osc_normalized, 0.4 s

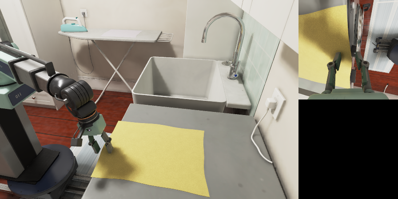R 687 -290 861, 21 0 -98, -98 -2 -21, 41. Camera 957 -738 1384, -18 82 -54, 98 20 -2

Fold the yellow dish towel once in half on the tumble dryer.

[-0.032, 0.006, -0.055, 0.010, -0.624, -0.001, 0.17]
